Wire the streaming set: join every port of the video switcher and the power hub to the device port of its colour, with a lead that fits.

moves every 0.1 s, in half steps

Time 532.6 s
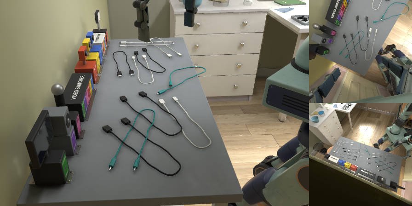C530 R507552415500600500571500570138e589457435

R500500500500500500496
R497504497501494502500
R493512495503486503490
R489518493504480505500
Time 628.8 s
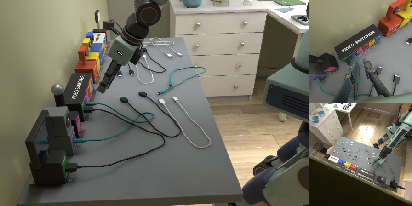C530 R459605453449585516531500595021e549478431

R516502510501536502504
R516502510501536502500
R516504510503538503500
R515504508504538502500
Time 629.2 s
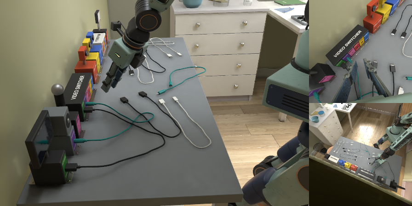C530 R463605455454584530557501582025e548480413

R515502508504536502503
R517506512503536500500
R523510515503538500500e495532444
R530520517504534502500e493534454
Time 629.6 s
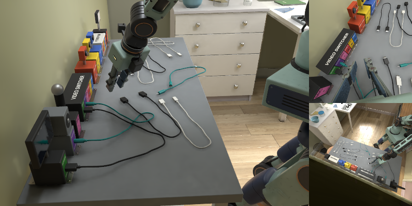C530 R467607458464583543577500564028e548487399

R536530522504528502500e491534461
R534534522501516502500e490528475
R523528515500506500500e491516492
R515516508
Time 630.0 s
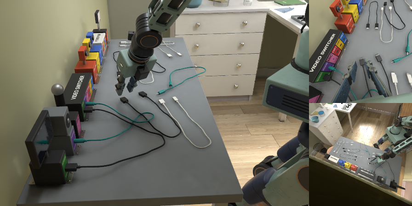C530 R473613462468582548583500555028e546492393

hold
hold
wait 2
R498512504500500500497
R495524507498500501500
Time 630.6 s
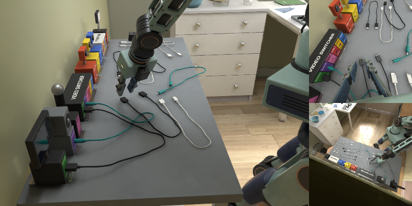C530 R473614462468582548583500555028e545493394

R494534508
R495538509
R497534505
R500524503
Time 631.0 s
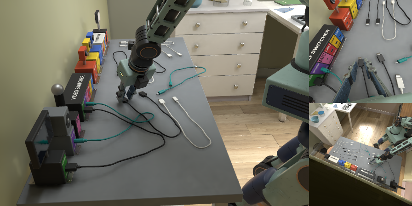C530 R472622464468582547583500555025e540498395

R500512500
hold
hold
R500506500498500501475
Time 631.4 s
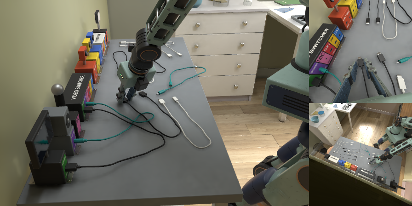C530 R472623464468582548583500555025e540499394

hold
hold
hold
hold
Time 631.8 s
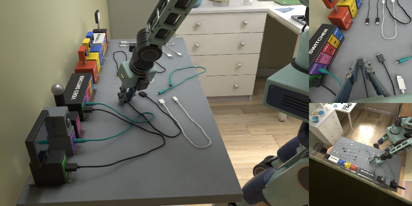C530 R472623464468582548584501555018e540499394

hold
hold
hold
R497488497
R497468497499496498500
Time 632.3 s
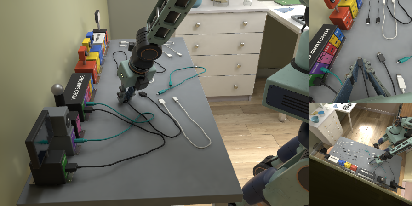C530 R472621464467582547583501556018e540499394

R497444503500492500500
R494434505500484500500
R488450505500474500500
R487474506500466500500
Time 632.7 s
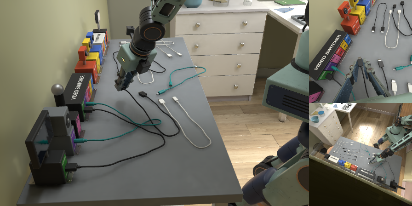C530 R471610464462582543576501565018e546488401

R484488506500464500500
R484496506500464500500
R484500506500464500500
R484500506500464500500
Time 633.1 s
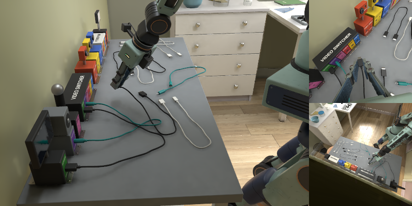C530 R467609466451582530553500585018e547482415

R484500506500464500500
R484500506497464500500
R485500504497464500500
R484500506498464501500
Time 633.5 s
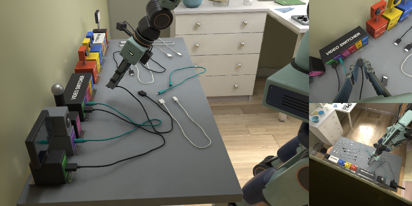C530 R463609467445582516528500596018e548479435

R484500506500464500500
R481504505500462500500
R474516506498466501500
R468526506498472501500
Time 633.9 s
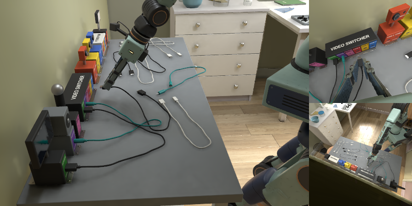C530 R458611468443582501502500600018e551482458

R464532504498482501500
R466532500
R475522498
R486508499
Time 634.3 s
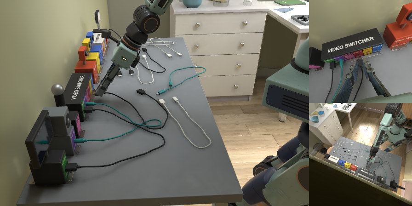C530 R452616469443582498496501600018e549491468

R494502499
hold
hold
hold
hold
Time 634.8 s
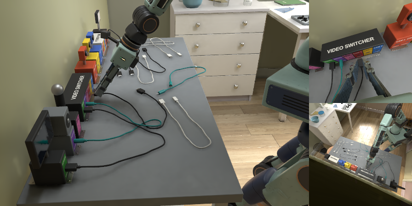C530 R451617468442582498497501600018e548492468

R493498501
R487498500
R487498500
R490500501
